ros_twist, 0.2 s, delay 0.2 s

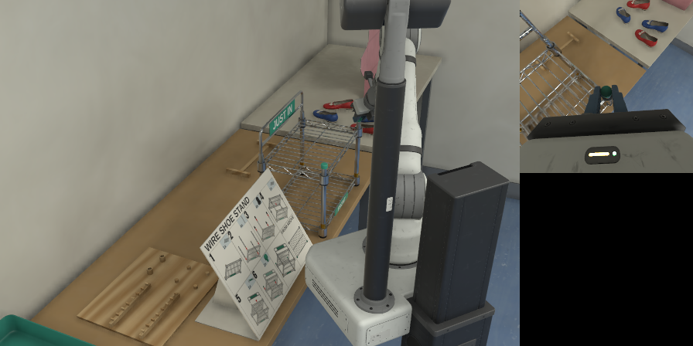R 686 -274 272, 66 -4 -75, -6 -100 0, 19. Base. Camera -944 767 1196, 80 -33 -51, -40 -92 -3

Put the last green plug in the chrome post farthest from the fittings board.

twist: {linear: {x: 0.004, y: -0.002, z: -0.024}, angular: {x: 0.00, y: 0.00, z: 0.00}}
gripper: {position: 0.012}
cmd_vel: {linear: {x: 0.000, y: 0.000}, angular: {z: 0.00}}
